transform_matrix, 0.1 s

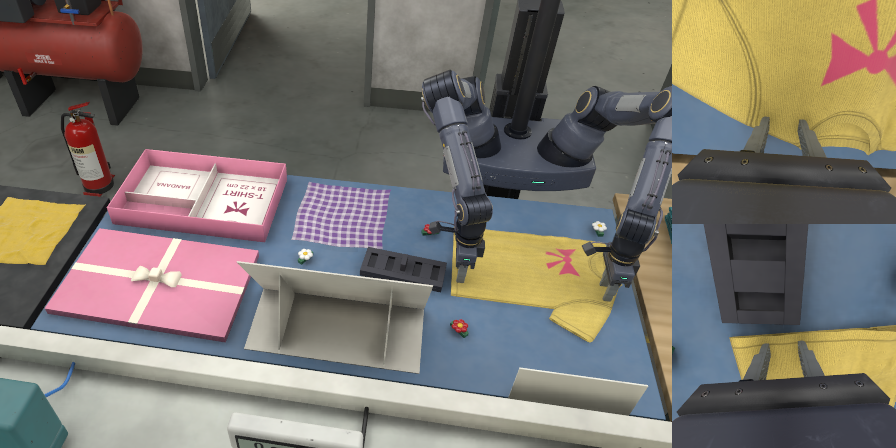R 582 -171 16, 0 0 -100, -100 0 0, 39. L 584 203 17, 1 0 -100, -100 0 -1, 41. Base. Camera 1704 -332 1213, -72 -11 -69, -16 99 0
right matrix: 0.000 -1.000 0.001 0.582 -1.000 0.000 -0.001 -0.171 0.001 -0.001 -1.000 0.016; gripper: 0.039
left matrix: -0.003 -1.000 0.005 0.584 -1.000 0.003 0.001 0.203 -0.001 -0.005 -1.000 0.017; gripper: 0.041
base: 0.000 0.000 0.000

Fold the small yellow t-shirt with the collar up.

right matrix: -0.001 -1.000 0.001 0.582 -1.000 0.001 -0.001 -0.171 0.001 -0.001 -1.000 0.013
left matrix: -0.003 -1.000 0.005 0.584 -1.000 0.003 0.001 0.203 -0.001 -0.005 -1.000 0.013
